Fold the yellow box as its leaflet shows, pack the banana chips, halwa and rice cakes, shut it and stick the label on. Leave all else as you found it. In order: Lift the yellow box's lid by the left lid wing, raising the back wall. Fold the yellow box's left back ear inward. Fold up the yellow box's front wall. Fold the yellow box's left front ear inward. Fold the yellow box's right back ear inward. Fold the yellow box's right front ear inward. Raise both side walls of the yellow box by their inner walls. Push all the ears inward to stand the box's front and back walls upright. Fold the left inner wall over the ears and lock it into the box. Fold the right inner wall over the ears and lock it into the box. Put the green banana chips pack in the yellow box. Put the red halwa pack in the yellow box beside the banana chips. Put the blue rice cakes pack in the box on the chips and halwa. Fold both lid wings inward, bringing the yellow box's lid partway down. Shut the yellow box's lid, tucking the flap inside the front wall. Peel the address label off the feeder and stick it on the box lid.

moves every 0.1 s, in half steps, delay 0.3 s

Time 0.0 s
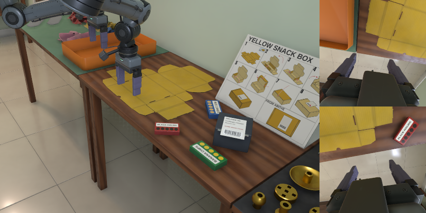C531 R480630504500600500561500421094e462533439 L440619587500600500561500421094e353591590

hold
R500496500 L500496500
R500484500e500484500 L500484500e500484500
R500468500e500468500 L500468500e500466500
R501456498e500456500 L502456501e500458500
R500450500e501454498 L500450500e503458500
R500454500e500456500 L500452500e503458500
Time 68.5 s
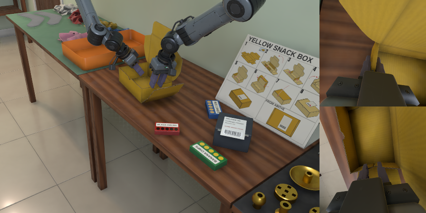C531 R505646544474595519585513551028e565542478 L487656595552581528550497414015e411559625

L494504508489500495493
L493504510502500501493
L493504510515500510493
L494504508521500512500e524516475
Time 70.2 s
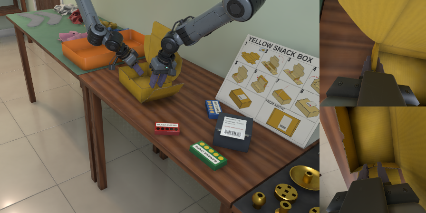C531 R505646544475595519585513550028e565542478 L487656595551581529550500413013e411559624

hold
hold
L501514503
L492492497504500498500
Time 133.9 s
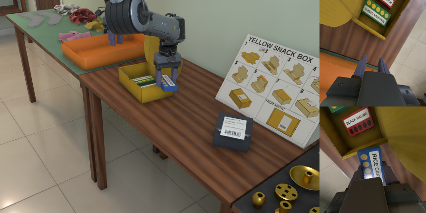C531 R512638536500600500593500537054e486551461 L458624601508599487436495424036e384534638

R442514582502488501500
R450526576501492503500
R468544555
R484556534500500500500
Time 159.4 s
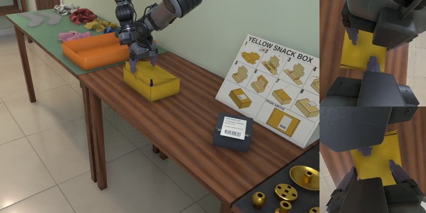C531 R490638572494596528584489554094e522542484 L482636581525589461416499445000e430525654

R502470437 L490530493e501514485
R503476443 L490524493
R502490467 L496514495
L496514495500500500500
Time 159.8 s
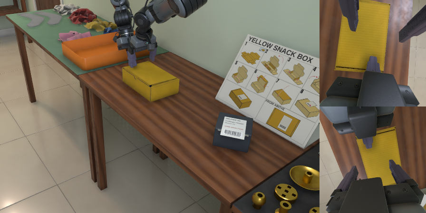C531 R489628562493596526584492554094e526539473 L480642579525589461416500445000e430528651

hold
hold
hold
R499500497
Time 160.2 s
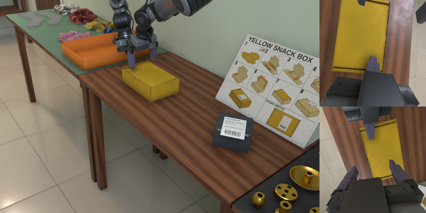C531 R489626556492596526584492554094e526537469 L479643579526588461416500445000e430529651

R497500496
hold
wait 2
L496512495
Re506504501 Le503508499
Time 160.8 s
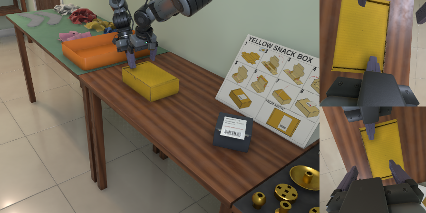C531 R489626556492596526584492554094e526537469 L479643579526588461416501445000e430529651

R499498497e507512499 Le500514504
Re506520497 Le498518508
Re506526497 Le497522510
Re505530498 Le496524512
Re507530499 Le496524512
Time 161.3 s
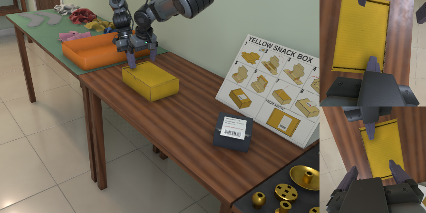C531 R489626556492596526584492554094e527540469 L479643579526588461416501445000e430530653

R498500499e506528501 Le497522510
R498502499e504524502 Le497520505
Re504518502 L496514495e498518504
Le500512500
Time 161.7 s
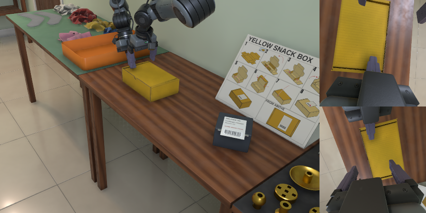C531 R489626556492596526584492554094e528545468 L479643579526588461416501445000e429533655

hold
hold
hold
R520506454 L492494507503500504510
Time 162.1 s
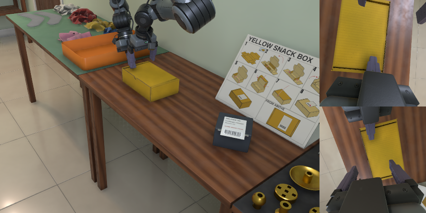C531 R489626556492596526584492554094e529549469 L479643579526588461416501445000e428536657

R540508413 L490476522504498505540
R549506397 L500470538508494506540
R549506404503500499497 L503480558513490509540
R548506406505496496500 L506502557511492508540
R544506401506494492486 L505520541508496506540
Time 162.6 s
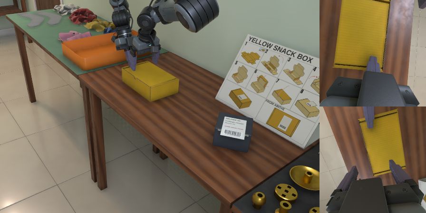C531 R493627546492596526584492554094e531544459 L478641581525589463417500445000e427534659

R541504402509490487500 L504528522504500505537
R539504401514486482484 L503528511504500502500
R537502402516484479500 L500528504
R538502400518482475489 L500526500e511508492
